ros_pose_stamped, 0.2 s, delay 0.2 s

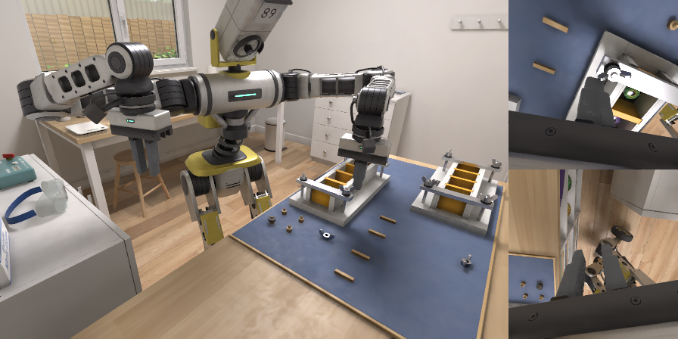R 330 -350 201, 0 0 -100, -78 -62 0, 22. L 483 121 111, 0 0 -100, -87 -49 0, 0. Base. Camera 904 -432 452, -78 46 -42, 50 86 1
right_pose: {position: {x: 0.3299, y: -0.3497, z: 0.2012}, orientation: {x: -0.901, y: 0.434, z: 0.000, w: 0.001}}
right_gripper: {position: 0.0217}
left_pose: {position: {x: 0.4827, y: 0.1213, z: 0.1114}, orientation: {x: 0.863, y: -0.505, z: 0.000, w: 0.002}}
left_gripper: {position: 0.0000}
base: {forward: 0.0000, left: 0.0000, turn_left: 0.000}

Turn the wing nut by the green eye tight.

right_pose: {position: {x: 0.3300, y: -0.3499, z: 0.2010}, orientation: {x: -0.901, y: 0.434, z: 0.000, w: 0.001}}
left_pose: {position: {x: 0.4936, y: 0.0818, z: 0.1115}, orientation: {x: 0.863, y: -0.506, z: 0.001, w: 0.001}}
left_gripper: {position: 0.0002}
